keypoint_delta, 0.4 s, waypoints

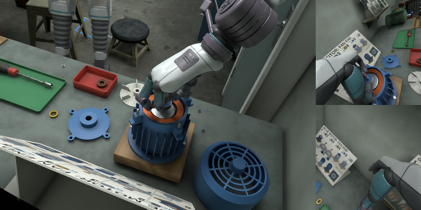R -383 256 434, 0 100 0, -4 0 -100, 119, tips 21 -14 152, 30 130 154, 6 130 155. L 67 442 409, -4 100 8, 86 -1 52, 22, tips 24 -28 134, 25 -85 136, 9 -55 79. Base. Camera 621, 9 73 67, 99 -12 0

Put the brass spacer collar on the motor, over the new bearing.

R500500500i500500500m500500500 L500500500496500498504500502t500498500i500499500m500502513
